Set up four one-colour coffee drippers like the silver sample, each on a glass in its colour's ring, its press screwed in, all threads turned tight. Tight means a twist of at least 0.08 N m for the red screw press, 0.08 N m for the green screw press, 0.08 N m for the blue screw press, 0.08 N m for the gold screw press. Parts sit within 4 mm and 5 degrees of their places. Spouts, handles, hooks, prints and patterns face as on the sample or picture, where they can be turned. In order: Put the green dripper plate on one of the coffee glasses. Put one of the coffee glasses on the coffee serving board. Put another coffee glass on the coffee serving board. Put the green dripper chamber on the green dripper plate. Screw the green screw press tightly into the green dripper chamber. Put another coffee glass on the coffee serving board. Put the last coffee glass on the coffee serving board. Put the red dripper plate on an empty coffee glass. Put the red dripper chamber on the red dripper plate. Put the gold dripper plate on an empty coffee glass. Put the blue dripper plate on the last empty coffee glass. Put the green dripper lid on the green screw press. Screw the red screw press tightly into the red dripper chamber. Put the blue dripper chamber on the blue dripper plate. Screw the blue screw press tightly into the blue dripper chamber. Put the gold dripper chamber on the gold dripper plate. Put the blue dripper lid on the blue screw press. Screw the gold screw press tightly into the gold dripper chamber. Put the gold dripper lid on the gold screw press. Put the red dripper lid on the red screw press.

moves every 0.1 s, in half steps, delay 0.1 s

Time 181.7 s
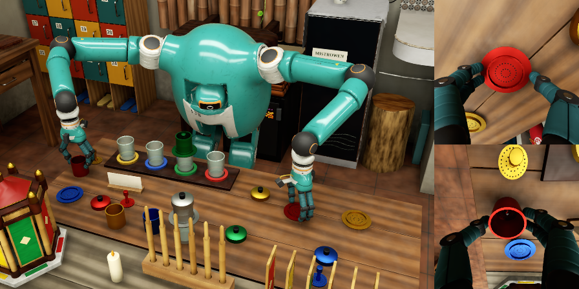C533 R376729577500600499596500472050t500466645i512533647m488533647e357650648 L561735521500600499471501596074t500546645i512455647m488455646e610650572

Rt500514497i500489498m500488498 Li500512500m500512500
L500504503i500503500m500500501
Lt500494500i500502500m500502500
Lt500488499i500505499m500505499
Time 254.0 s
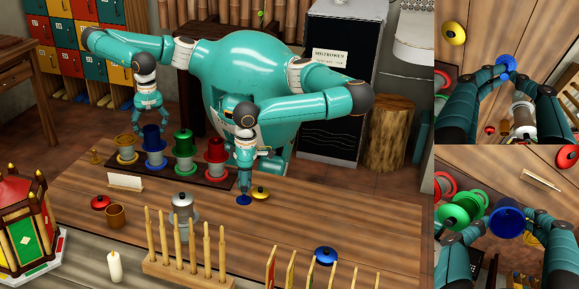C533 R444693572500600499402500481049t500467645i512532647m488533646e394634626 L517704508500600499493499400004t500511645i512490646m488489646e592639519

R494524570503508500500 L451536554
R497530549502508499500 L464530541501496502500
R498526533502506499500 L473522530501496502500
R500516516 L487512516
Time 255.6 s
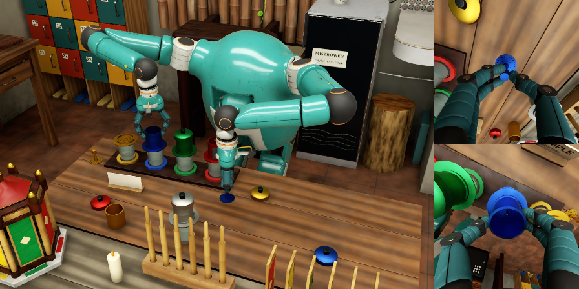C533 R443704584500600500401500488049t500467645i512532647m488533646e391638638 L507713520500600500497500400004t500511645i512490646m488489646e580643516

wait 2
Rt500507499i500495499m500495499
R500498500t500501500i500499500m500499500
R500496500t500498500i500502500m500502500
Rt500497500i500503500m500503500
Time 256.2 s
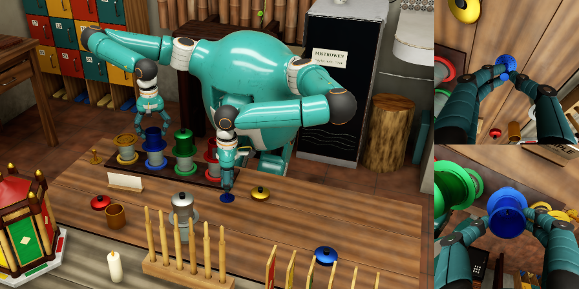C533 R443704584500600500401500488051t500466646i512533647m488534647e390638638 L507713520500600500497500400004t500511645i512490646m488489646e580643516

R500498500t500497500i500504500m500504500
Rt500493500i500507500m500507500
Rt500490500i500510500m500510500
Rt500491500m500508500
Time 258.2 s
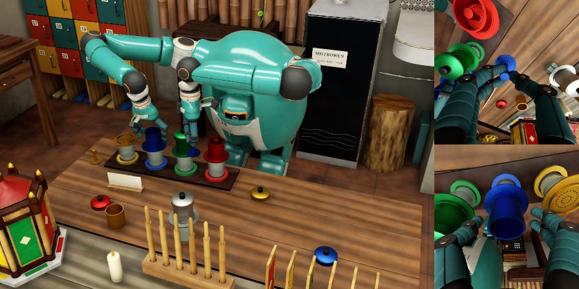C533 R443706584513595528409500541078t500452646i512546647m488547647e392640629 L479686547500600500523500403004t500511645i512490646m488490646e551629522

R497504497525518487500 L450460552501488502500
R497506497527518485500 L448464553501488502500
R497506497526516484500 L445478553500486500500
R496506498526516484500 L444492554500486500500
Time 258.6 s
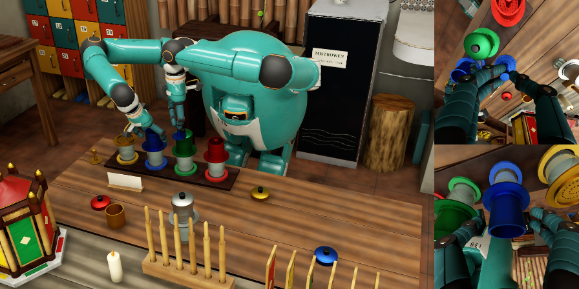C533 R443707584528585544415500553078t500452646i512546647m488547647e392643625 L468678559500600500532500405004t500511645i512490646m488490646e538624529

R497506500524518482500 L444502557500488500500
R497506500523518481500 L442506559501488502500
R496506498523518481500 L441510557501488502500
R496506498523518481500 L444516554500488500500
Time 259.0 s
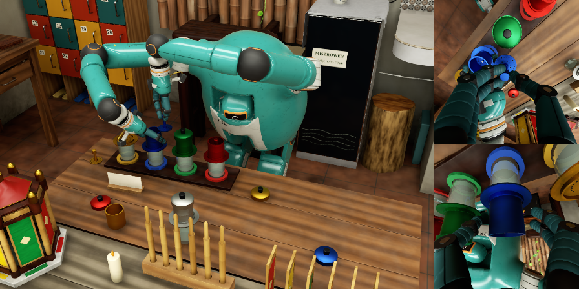C533 R442708584545571554423500564078t500452646i512546647m488547647e392648623 L455679571500600500541500409004t500511645i512490646m488490646e524623539

R499504498522518479500 L448520551498488501500
R497504500522518479500 L455520546498488501500
R497502500514512486500 L467522532501486502500
L478524521501488502500
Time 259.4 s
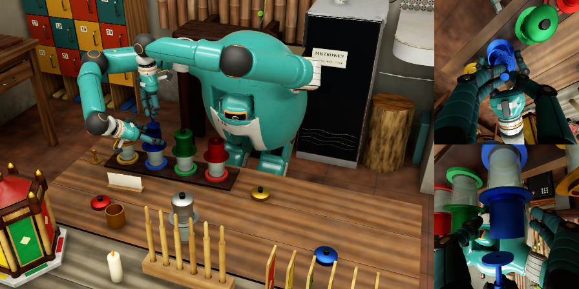C533 R442708584562554557433500574078t500452646i512546647m488547647e392654622 L444683582500600500549499413004t500511645i512490646m488490646e513624549

L489516509500492500500
hold
hold
R503502500t500503500i500498500m500497500 L505510503501500502500
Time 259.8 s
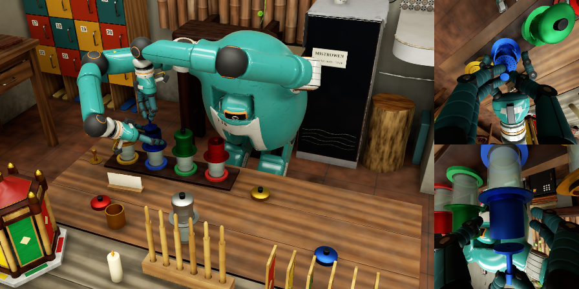C533 R442708584563553556433500574078t500452646i512546647m488547647e392655622 L442686584500600500554500416004t500511645i512490646m488490646e510626552

R504504502t500505500i500495500m500495500 L511520507
Rm500495500 L509518505
R501502502t500503500i500495500m500495500 L504512502
Rt500504500i500495500m500495500 L500514500
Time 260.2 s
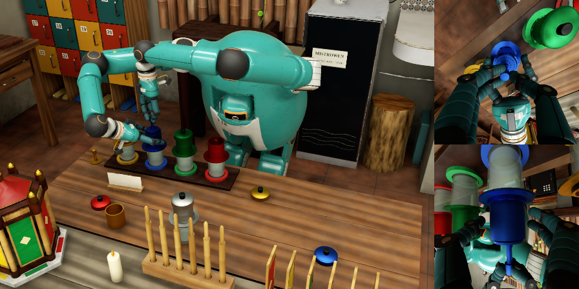C533 R442709584563553556433500574069t500456646i512542647m488542647e392655622 L444689585500600500554500416004t500511645i512490646m488490646e510627551

Rt500504500i500495500m500495500 L500518500
Rt500505500i500495500m500495500 L500528500
Rt500505500i500495500m500495500 L500536500
Rt500505500i500495500m500495500 L500534500
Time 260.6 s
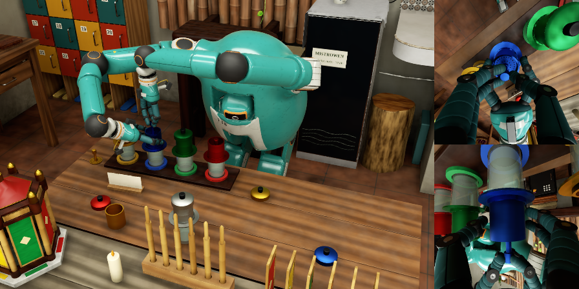C533 R443709584563553556433500574059t500461646i512537647m488537647e392655622 L444694585500600500554500416004t500511645i512490646m488490646e510629550

Rt500505500i500495500m500495500 L502528499
Rt500505500i500495500m500495500 L500518500
Rt500501500i500500499m500495500 L500510500
Rt500503499i500498499m500498499
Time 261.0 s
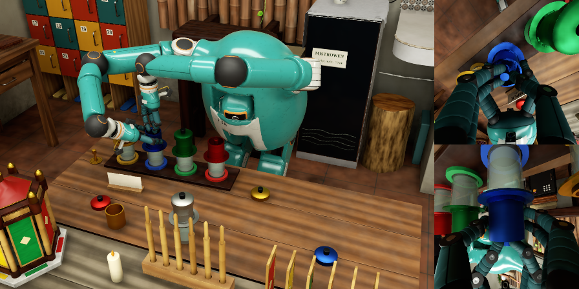C533 R443709584563553557433500574052t500465646i512534647m488533647e392655622 L444699584500600500554500416004t500511645i512491646m488490646e509632549

Rt500508499i500493499m500494499
Rt500513497i500489498m500491498 Lt500489495i500506498m500510496
Rt500514497i500488498m500489498
Rt500516496i500486497m500487497 Lt500491496i500505498m500507497
Rt500525492i500479495m500479495 L500498500t500497499i500502499m500503499
Rt500529490i500476494m500476494 L500496500t500501500i500499500m500499500
R499502498t500530489i500474493m500475493 L500492500t500502500i500498500m500498500
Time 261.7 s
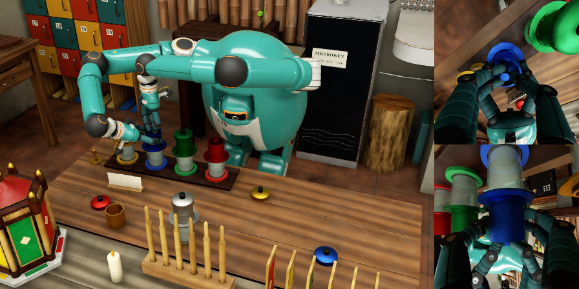C533 R443709584563553557433500574049t500467645i512533646m488532646e392655622 L444699584500600500554500416004t500512645i512490646m488489646e509632549

Rt500530489 L500490500t500503500i500497500m500497500
R500504500 Lt500504500i500496500m500497500
hold
L500500500m500498500
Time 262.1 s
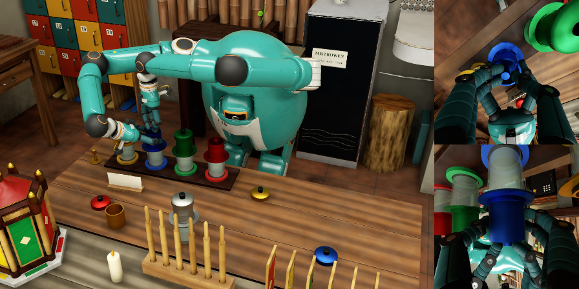C533 R443709584563553556433500574048t500467645i512533646m488531646e392655622 L444698585500600500554500416011t500515645i512487646m488486646e510631549

Li500498500m500499500
Lt500496500i500504500m500504500
L497502497t500495500
L498506494t500495500m500505500
L499506496t500495500i500505500m500500499
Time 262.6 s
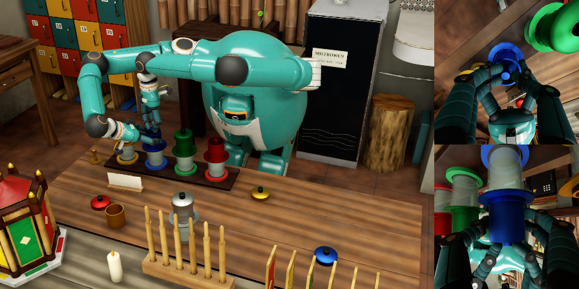C533 R443709584563553557433500574048t500467645i512533646m488531646e392655622 L444698584500600500554500416010t500514645i512487646m488486647e510631549

L499506498t500496498i500503499m500504499
Lt500486493i500512495m500512495
L500504500498504501500t500477486i500519490m500520491
L499504498498522501500t500474484i500521489m500521489
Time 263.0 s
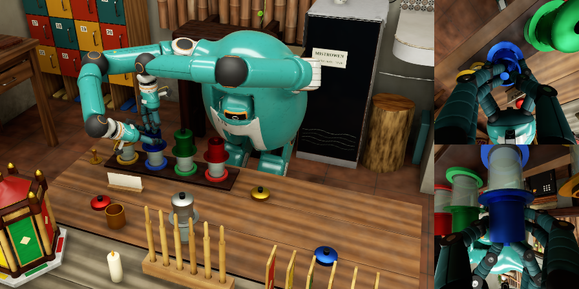C533 R443709584563553556433500574048t500467645i512533646m488531646e392655621 L444699584500600500554500416005t500511645i512490646m488489646e510632549

L499502498500546500500m500521490
L497502500499572498500t500475486
L497502500499592498500m500520491
L496502501499602498500
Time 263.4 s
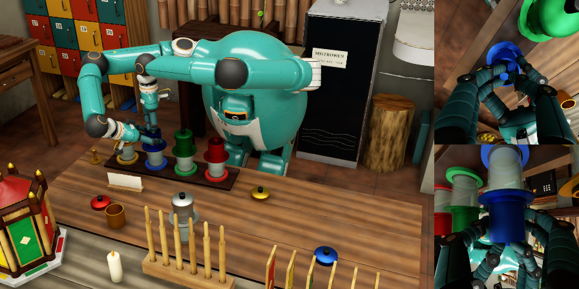C533 R443709584563553557433500574048t500468645i512533646m488531646e392655622 L444699584500600500524500403002t500510644i512491645m488490645e509634549

L496502501498604501500
L496502501498604501500
L497502503500604500500
L497502503497604500500
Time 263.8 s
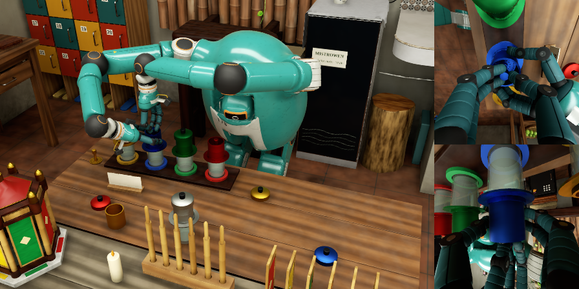C533 R443709584563553556433500574048t500468645i512533646m488531646e392655622 L443699584500600500449500414002t500510644i512491645m488490646e509637548

L497502503498604501500
L498502504498604501500
L500502503498604501500
L500502503497604500500
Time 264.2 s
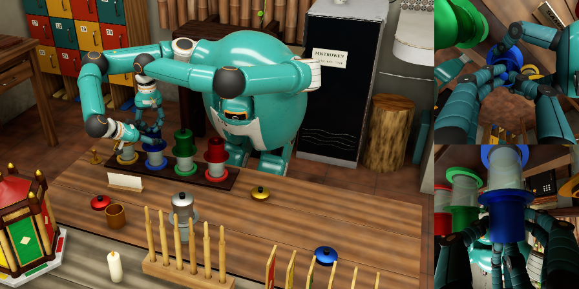C533 R443709584563553556433500574048t500468645i512533646m488531646e392655622 L443699584499600500403500474002t500510644i512491645m488490646e508640548

L500502503499604498500
L501502504500604500500
L503502503498604501500
R500502500 L503502500498604501500
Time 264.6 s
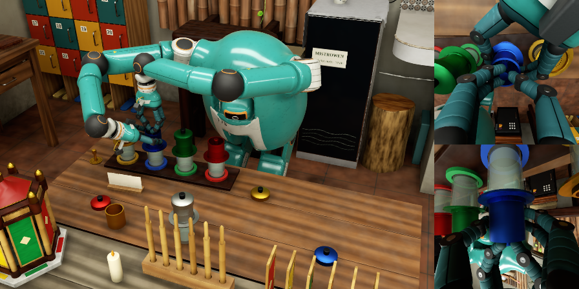C533 R443709584563553557433500574048t500468645i512533646m488531646e392655622 L443699585500600500413500550002t500510644i512491645m488490646e507643548

L503502500500604500500
L503502500500604500500
L503502500498604501500
L504502499498604501500
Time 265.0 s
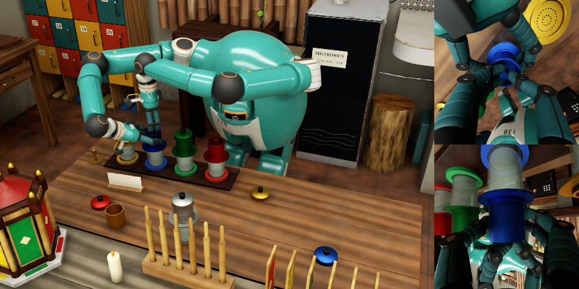C533 R443709584563553557433500575048t500468645i512533646m488531646e392655622 L443699586500600500473500596002t500510644i512491645m488490646e507645547

L504502499500604500500
L503502497500604500500
L503502497500604500500
L502502496499604498500
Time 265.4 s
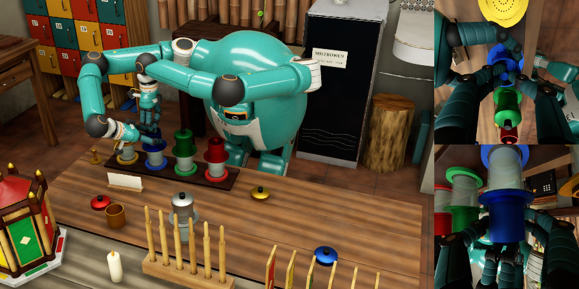C533 R443709584563553557433500574048t500468645i512533646m488531646e392655621 L444699586499600500549500587002t500510644i512491645m488490646e507646547

L502502496497604500500
L502502496500604500500
L502502496500604500500
L499502496500602500500
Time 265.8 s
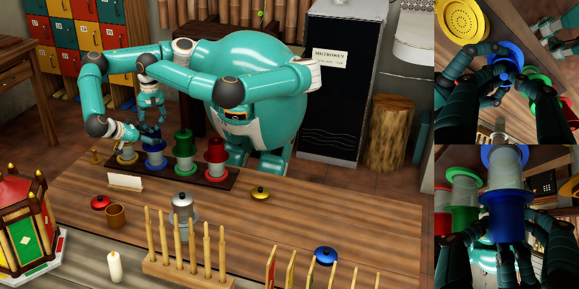C533 R443709584563553556433500575048t500467645i512533646m488531646e392655621 L444699585500600500596500527002t500510644i512491645m488490646e508648546

L499502496500596500500
L500502497500560500500
L500502497500522500500
hold
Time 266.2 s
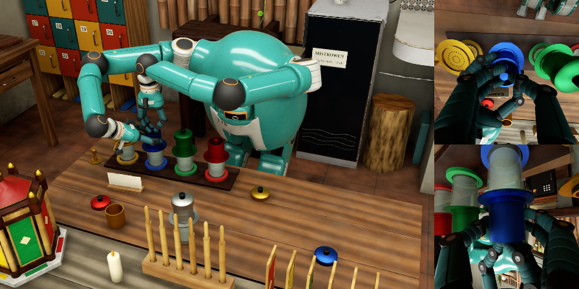C533 R443709584563553556433500575048t500468645i512533646m488531646e392655622 L444699584499600500593501464002t500510644i512491645m488490646e508649546

hold
L499498498t500482490i500516493m500516493
L499496498t500494497i500506498m500506498
L500494500t500501500i500499500m500499500
L500490500499496498500t500502500i500498500m500498500
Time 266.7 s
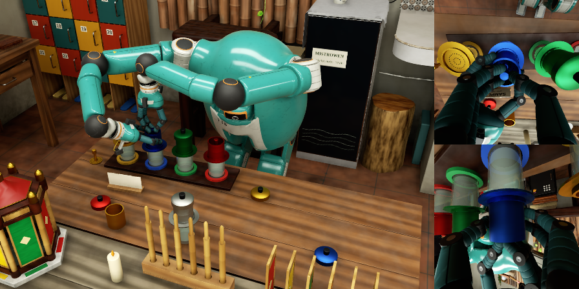C533 R443709584563553556433500575048t500467645i512533646m488531646e392655621 L444699584499600501593501463004t500511644i512490646m488489646e508649546

L500490500500484500500t500502500i500497500m500497500
L500494500500466500500t500503499i500498499m500498499
L501500502500436500500t500502500i500498499m500498499
L500502503500410500500
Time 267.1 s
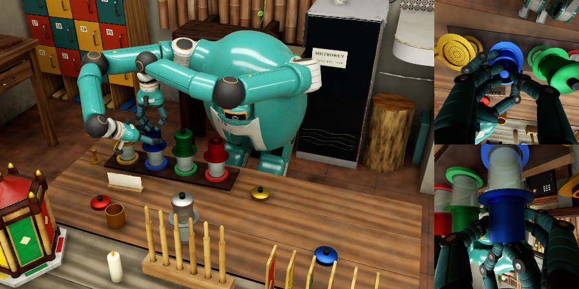C533 R443709584563553556433500574048t500468645i512533646m488531646e392655622 L444698584500600500598500481010t500514644i512487646m488486646e508647546

L500500503500398500500
L500500503503396500500
L498500504503396500500
L497500503500396500500
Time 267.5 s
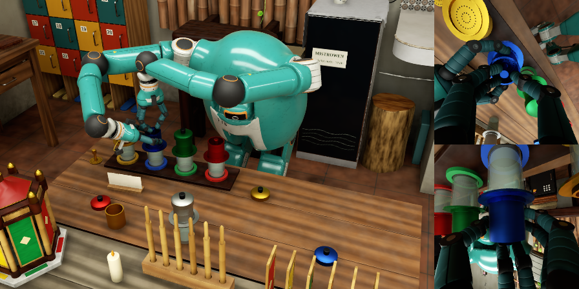C533 R443709584563553556433500574048t500468645i512533646m488531646e392655621 L444698585500600500584500554012t500515644i512486645m488485645e508646546

L497500503500394500500
L497500503501394502500t500501500
L497500500503396500500t500502501i500499501m500499501
L497500500502396499500i500498501
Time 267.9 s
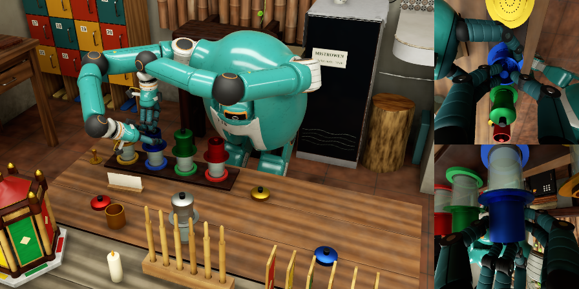C533 R443709584563553557433500574048t500468645i512533646m488531646e392655622 L444698586499600500522500598013t500515645i512486645m488485646e507645547

L497500500502394499500t500502501m500499501
L497500500500396500500
L496500498500396500500
L496500498500396500500t500501500i500499500
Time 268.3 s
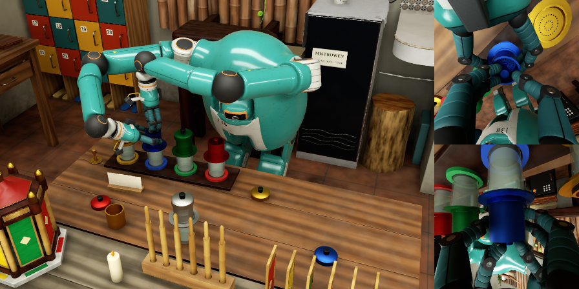C533 R443709584563553557433500574048t500468645i512533646m488531646e392655622 L443698585500600500446500584016t500517645i512484646m488484647e507643548

L497502497501396502500e503486500
L499500496501394502500
L499500496502394499500
L499500498502396499500
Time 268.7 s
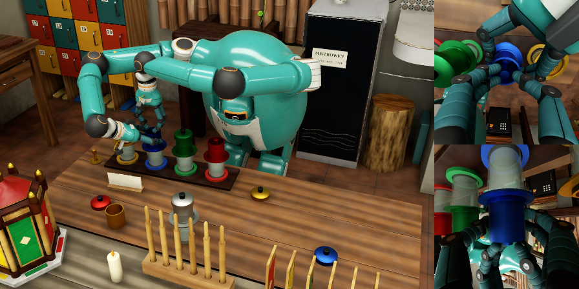C533 R443709584563553556433500574048t500468645i512533646m488531646e392655622 L443698585499600500402499521017t500518646i512483646m488484647e508641548

L499500498500396500500
L500500497501396502500
L503500497503396500500
Rt500529490m500475492 L503500497502396499500
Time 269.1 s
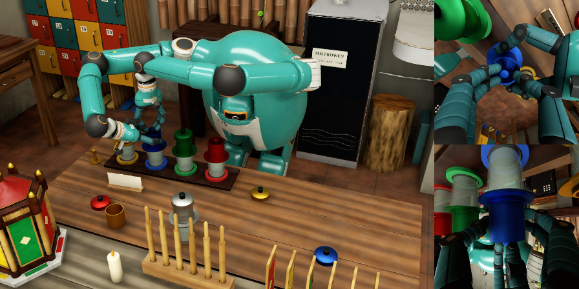C533 R443709584563553556433500574048t500468645i512533646m488531646e392655622 L443698584499600500416499446017t500518646i512483646m488484647e508638548

L502500499500394500500
L502500499500402500500
L502500499502440499500
L500500497500478500500
